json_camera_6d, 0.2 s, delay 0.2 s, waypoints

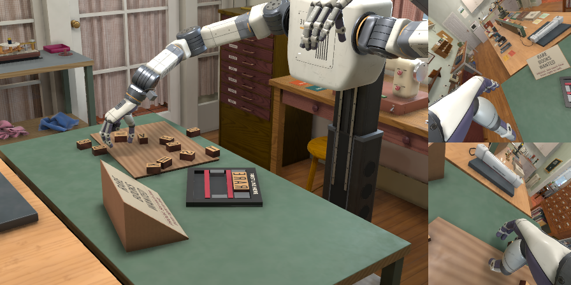R -309 -4 1820, -1 93 38, -89 16 -42, 52, tips 15 13 124, 24 80 125, 7 80 125, -10 40 66, -21 39 59. L 243 -226 1224, -1 93 37, 80 -22 56, 96, tips 15 12 123, 21 -106 124, 4 -106 125, -13 -107 122, -28 -104 102. Base. Camera 744, 1 -93 -37
{"right": {"position": [-0.309, -0.004, 1.820], "rotation": [0.448, 0.339, -0.827, -0.894, 0.164, -0.417], "gripper": 0.052, "thumb": [0.015, 0.013, 0.124], "index": [0.024, 0.080, 0.125], "middle": [0.007, 0.080, 0.125], "ring": [-0.010, 0.040, 0.066], "little": [-0.021, 0.039, 0.059]}, "left": {"position": [0.243, -0.226, 1.224], "rotation": [-0.604, -0.303, 0.737, 0.797, -0.218, 0.563], "gripper": 0.096, "thumb": [0.015, 0.012, 0.123], "index": [0.021, -0.106, 0.124], "middle": [0.004, -0.106, 0.125], "ring": [-0.013, -0.107, 0.122], "little": [-0.028, -0.104, 0.102]}, "base": [0.000, 0.000, 0.000]}

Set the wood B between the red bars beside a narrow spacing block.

{"right": {"position": [-0.399, -0.024, 1.881], "rotation": [0.555, 0.320, -0.768, -0.832, 0.198, -0.519], "gripper": 0.052, "thumb": [0.015, 0.013, 0.124], "index": [0.024, 0.080, 0.125], "middle": [0.006, 0.080, 0.125], "ring": [-0.010, 0.041, 0.065], "little": [-0.021, 0.039, 0.060]}, "left": {"position": [0.243, -0.225, 1.224], "rotation": [-0.604, -0.302, 0.738, 0.797, -0.218, 0.563], "gripper": 0.096, "thumb": [0.015, 0.012, 0.123], "index": [0.021, -0.106, 0.124], "middle": [0.004, -0.106, 0.125], "ring": [-0.013, -0.107, 0.122], "little": [-0.028, -0.104, 0.102]}, "base": [0.000, 0.000, 0.000]}
